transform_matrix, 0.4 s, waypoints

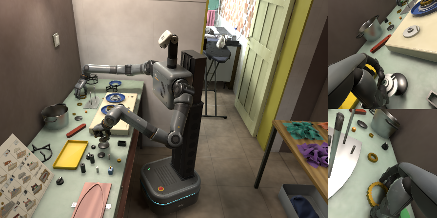R 564 -564 836, 2 0 -100, 81 58 1, 61, tips 16 6 124, 27 84 125, 6 81 125, -13 40 66. L 561 150 892, -1 -1 -100, -60 80 0, 6, tips 17 -30 108, 25 -60 110, 6 -45 63, -14 -43 56. Base. Camera 769 1313 1762, -40 -77 -50, -90 44 4
right matrix: -0.580 0.814 0.016 0.564 0.815 0.580 0.003 -0.564 -0.007 0.015 -1.000 0.836; gripper: 0.061; thumb: 0.016 0.006 0.124; index: 0.027 0.084 0.125; middle: 0.006 0.081 0.125; ring: -0.013 0.040 0.066
left matrix: -0.804 -0.595 -0.007 0.561 -0.595 0.804 -0.011 0.150 0.012 -0.005 -1.000 0.892; gripper: 0.006; thumb: 0.017 -0.030 0.108; index: 0.025 -0.060 0.110; middle: 0.006 -0.045 0.063; ring: -0.014 -0.043 0.056
base: 0.000 0.000 0.000

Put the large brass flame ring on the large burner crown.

right matrix: -0.580 0.814 0.021 0.564 0.814 0.580 0.010 -0.564 -0.004 0.023 -1.000 0.832; gripper: 0.042; thumb: 0.017 0.026 0.122; index: 0.026 0.075 0.124; middle: 0.006 0.072 0.123; ring: -0.013 0.040 0.061
left matrix: -0.804 -0.595 -0.008 0.561 -0.595 0.804 -0.010 0.149 0.012 -0.003 -1.000 0.892; gripper: 0.000; thumb: 0.019 -0.041 0.102; index: 0.024 -0.050 0.104; middle: 0.006 -0.045 0.064; ring: -0.013 -0.043 0.056
